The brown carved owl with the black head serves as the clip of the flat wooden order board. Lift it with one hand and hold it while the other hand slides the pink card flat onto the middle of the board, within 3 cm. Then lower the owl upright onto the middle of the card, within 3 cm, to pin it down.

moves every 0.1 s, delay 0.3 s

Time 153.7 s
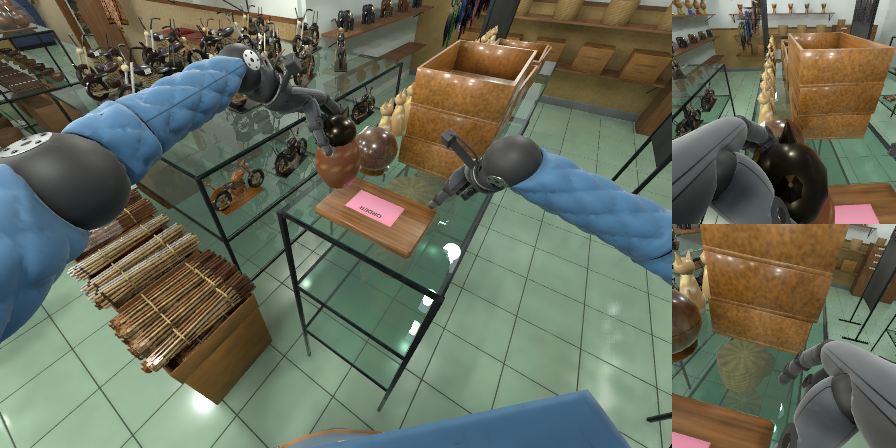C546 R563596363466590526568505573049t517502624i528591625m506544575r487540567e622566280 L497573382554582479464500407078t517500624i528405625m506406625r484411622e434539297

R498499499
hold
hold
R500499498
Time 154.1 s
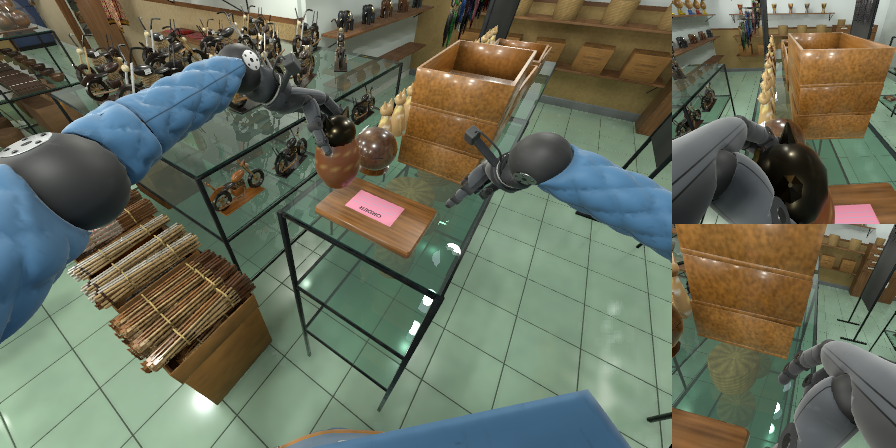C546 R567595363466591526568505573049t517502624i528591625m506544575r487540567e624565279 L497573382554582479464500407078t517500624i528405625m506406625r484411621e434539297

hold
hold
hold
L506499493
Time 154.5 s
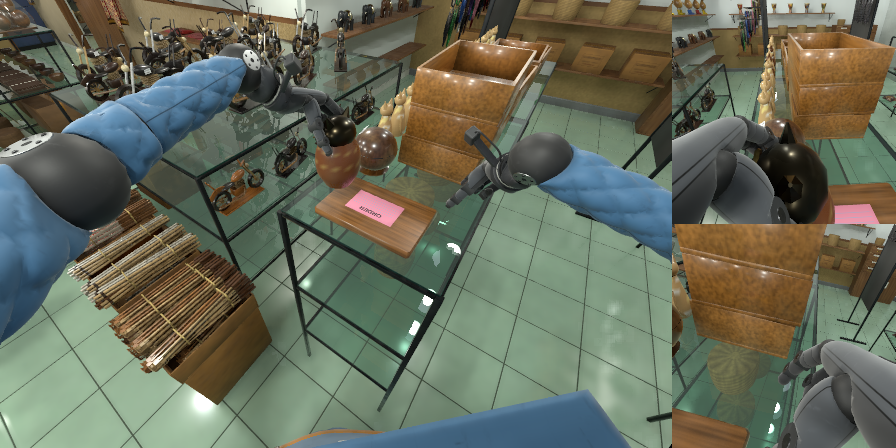C546 R567596363466591526568505573049t517502624i528591625m506544575r487540567e624565279 L497573382554582479464500407078t517500624i528405625m506406625r484411621e434539297

L516501489501499501500
L524502486501500502500
L527502484501500502500
L530504483501500502500
L529505484
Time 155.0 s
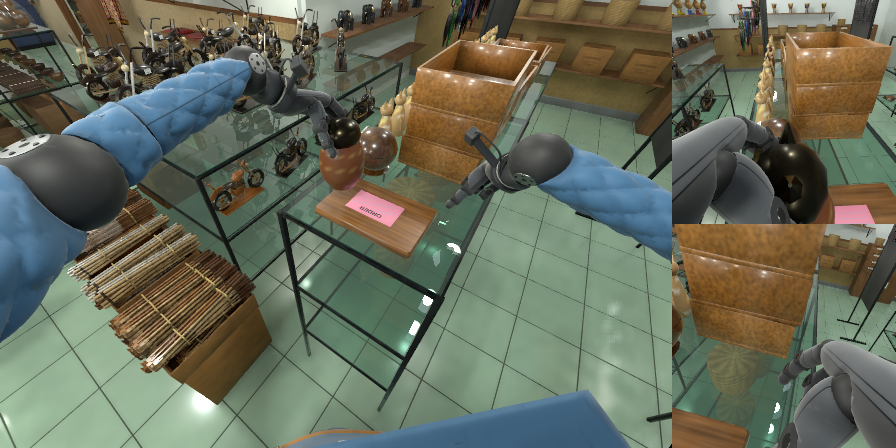C546 R567596363466591526568505573049t517502624i528591625m506544575r487540567e624565279 L502574380553583480464500407078t517500624i528405625m506406625r484411621e433540297

L527507485501499501500
L523511487
L512514491500500501500
L503515495
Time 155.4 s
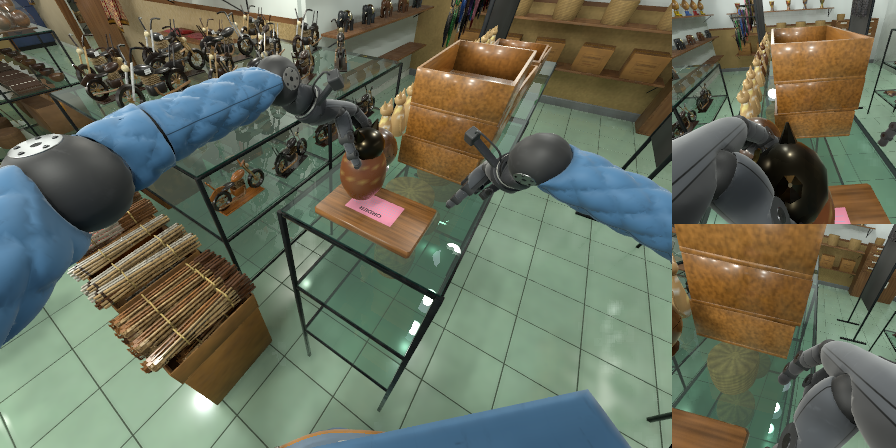C546 R567596363466591526568505573049t517502624i528591625m506544575r487540567e624565279 L515577374551584481465500407078t517500624i528405625m506406625r484411621e436540297

L498513498t504469499i499521500r499504500
L498511498t503476500i499516501m500508500r499503500
L499505498t501492501i500505501m500503500r500501500
L499503497t499500500i500499500m500499500r500499500
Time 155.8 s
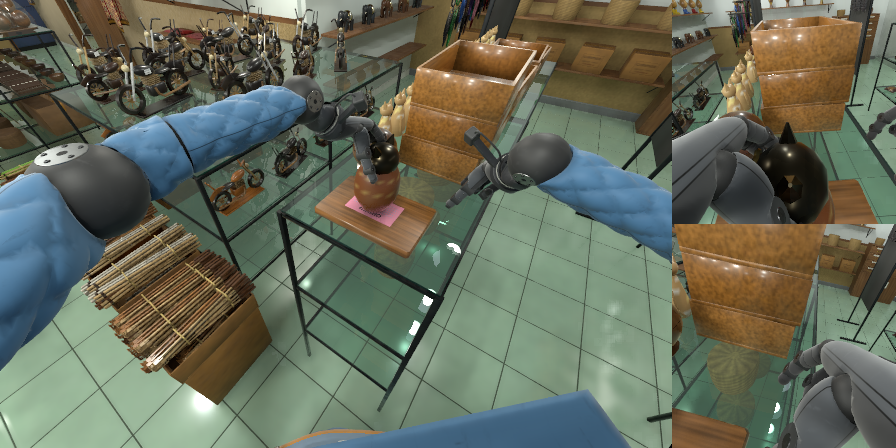C546 R567596363466591526568505573049t517502624i528591625m506544575r487540567e623565279 L520584372549585481465500406078t517500624i528405625m506406625r484411621e438544297

Lt499501500i500499500m500498500r500498500
Lt499501500i500498500m500498500r500497500
Lt500501501i500498500m500497500r500497500
Lt500504500i500496500m500492500r499492500
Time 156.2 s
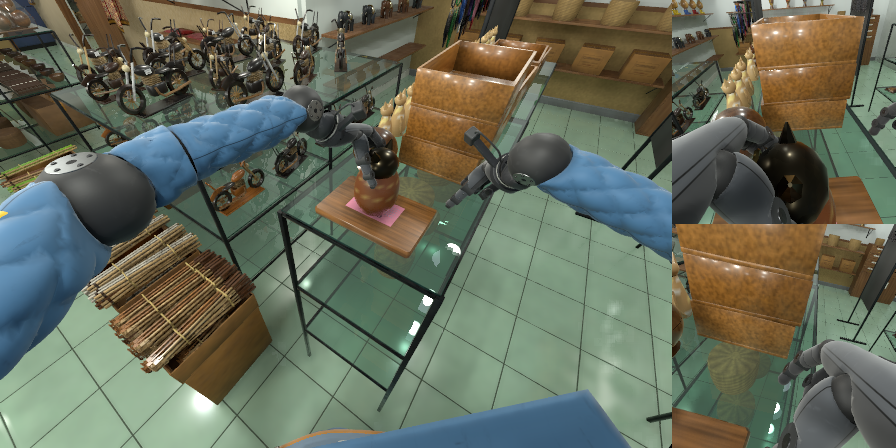C546 R567596363466591526568505573049t517502624i528591625m506544575r487540567e624565279 L521586372550585482465500406082t517502624i528404625m506405625r484411621e438545298

Lt500508498i501493499m500488500r499485500
Lt500508498i501494499m500490500
Lt500507498m500496500r499492499
L498497498t501504499
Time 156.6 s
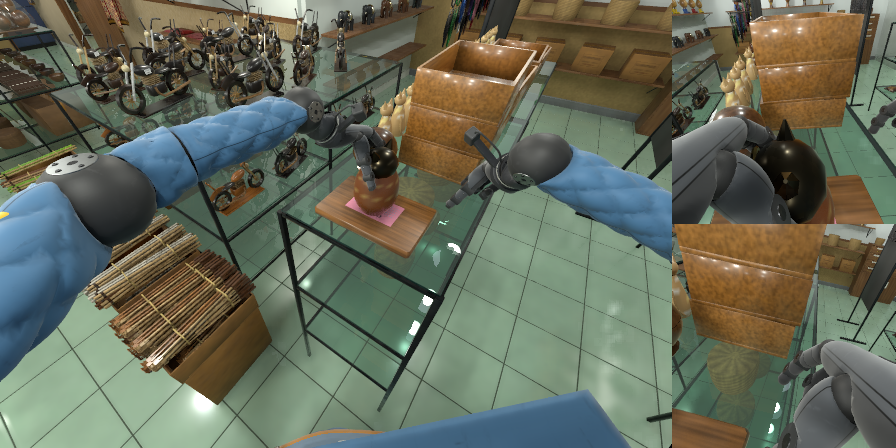C546 R567596363466591526568505573049t517502624i528591625m506544575r487540567e624565279 L521587372549585481465500406092t517507624i529399625m506399625r483404622e438545297

L494490500t501502499m500501500r500499500
L489481502t501500500
L483471504t500498501
L478464503e490481500
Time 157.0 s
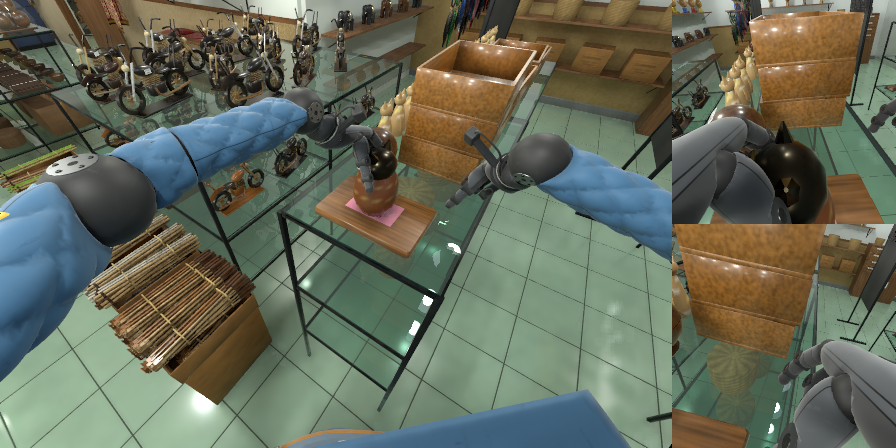C546 R567596363466591526568505573049t517502624i528591625m506544575r487540567e623565279 L520586372549585481465500406096t517515621i529395624m506392625r482393621e438544297

L474462497e479477499
Re500499501 L473463489e470480497
L473471476e458485493
L474478464e452484490
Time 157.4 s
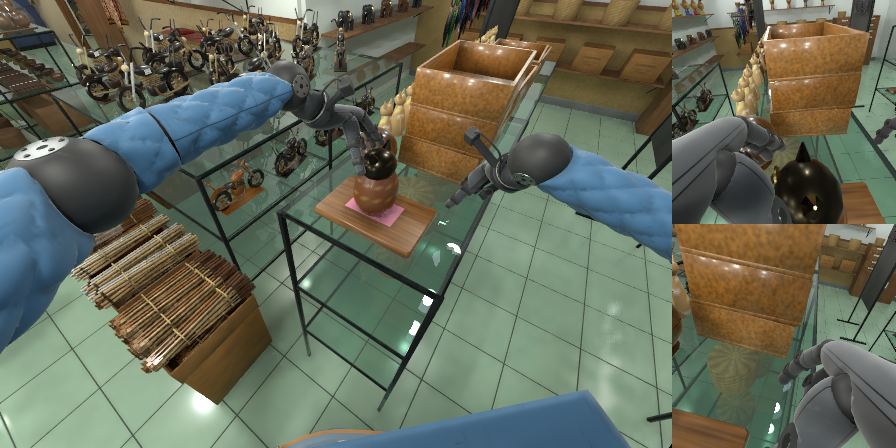C546 R567596363466591526568505573049t517502624i528591625m506544575r487540567e623565279 L513574374549585481465500406096t517514621i529395624m506392625r482393621e431536297

L476484461
L480487465
L488492479
R500499499 L496497492
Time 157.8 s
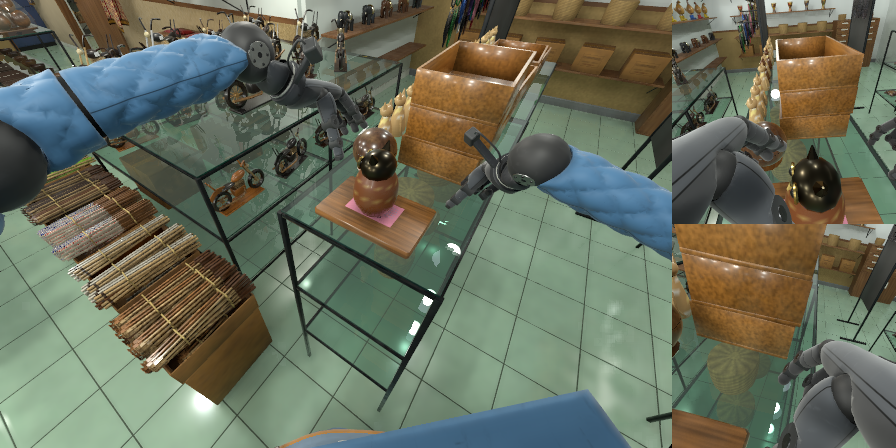C546 R567596363466591526568505573049t517502624i528591625m506544575r487540567e624564279 L502563363549585482465500406096t517513622i529395624m506392625r482393621e411529293

hold
hold
hold
hold
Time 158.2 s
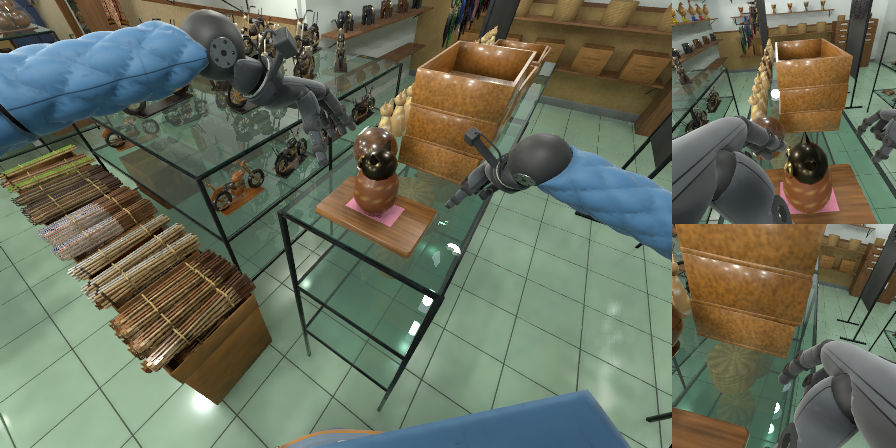C546 R567596363466591526568505573049t517502624i528591625m506544575r487540567e624564279 L498560356549585482465500406096t517513622i529395624m506392625r482393621e406528291

L498499499
L499499500
hold
L499498499
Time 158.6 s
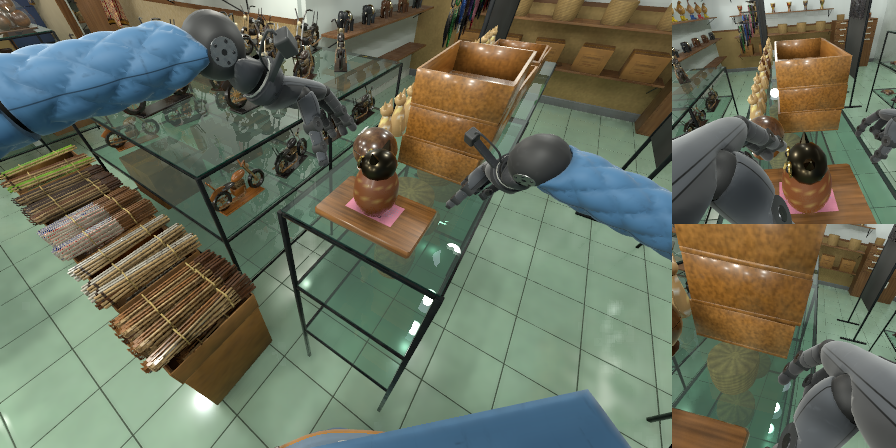C546 R567596363466591526568505573049t517502624i528591625m506544575r487540567e624564279 L498560356549585481465500406096t517513622i529395624m506392625r482393621e406528291

hold
hold
hold
hold
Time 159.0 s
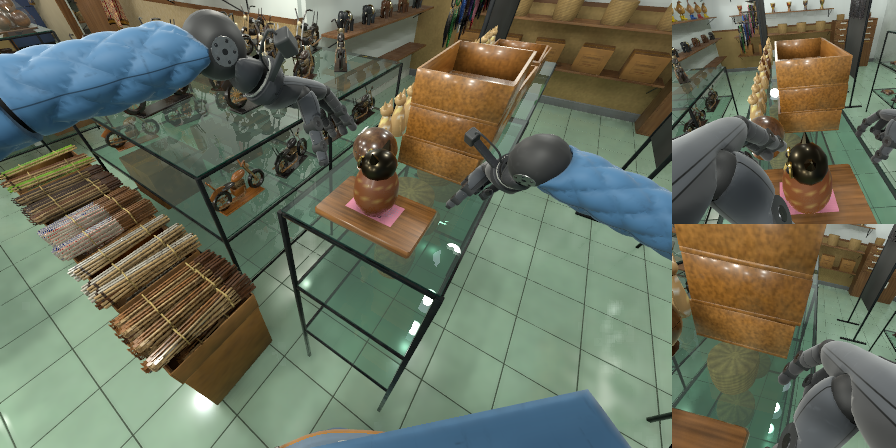C546 R567596363466591526568505573049t517502624i528591625m506544575r487540567e624564279 L498560357549585481465500406096t517513622i529395624m506392625r482393621e406528291

hold
hold
hold
hold
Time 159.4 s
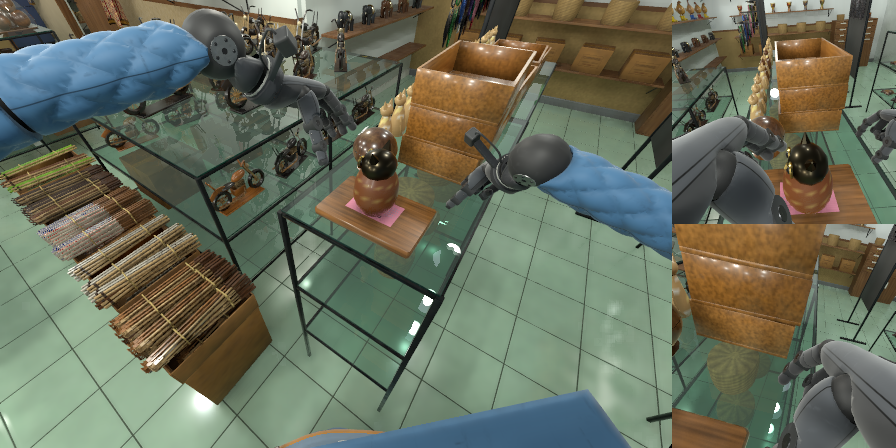C546 R568596363466591526568505573049t517502624i528591625m506544575r487540567e624564279 L498560357549585481465500406096t517513622i529395624m506392625r482393621e406528291

hold
hold
hold
hold
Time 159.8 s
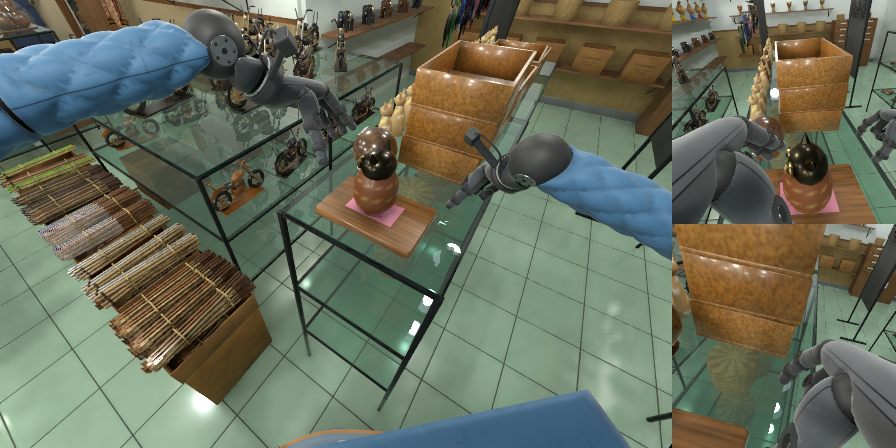C546 R568596363466591526568505573049t517502624i528591625m506544575r487540567e624564279 L498560357549585481465500406096t517513622i529395624m506392625r482393621e406528291

done
